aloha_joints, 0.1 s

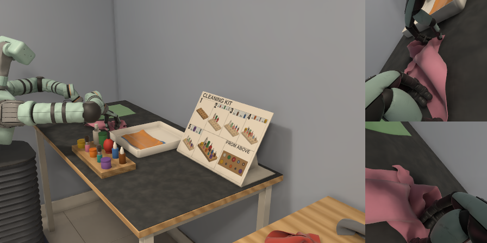R joints 96 57 -73 107 79 -88 101, 610 -109 817, 0 -1 -100, 100 5 0, 26, tips 13 20 105, 18 59 105, 4 58 105. L joints 91 56 -67 116 80 -78 74, 544 49 817, 0 0 -100, -83 56 1, 30, tips 13 -18 104, 17 -61 105, 4 -61 106. Torso joints 110. Base. Camera -134 -1801 1461, 55 77 -32, 82 -58 0
[1.582, 0.971, -1.168, 2.029, 1.393, -1.363, 1.293, 0.38, 0.013, -0.018, 0.104, 0.017, -0.061, 0.105, 0.004, -0.061, 0.106, 1.672, 0.989, -1.274, 1.866, 1.381, -1.542, 1.757, 0.32, 0.013, 0.020, 0.105, 0.018, 0.059, 0.105, 0.004, 0.058, 0.105, 0.110, 0.000, 0.000, 0.000]

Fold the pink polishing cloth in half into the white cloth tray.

[1.582, 0.961, -1.171, 2.033, 1.376, -1.371, 1.320, 0.38, 0.013, -0.018, 0.104, 0.018, -0.061, 0.105, 0.004, -0.061, 0.106, 1.671, 0.987, -1.275, 1.864, 1.380, -1.541, 1.757, 0.33, 0.013, 0.020, 0.104, 0.018, 0.059, 0.106, 0.004, 0.058, 0.105, 0.110, 0.000, 0.000, 0.000]
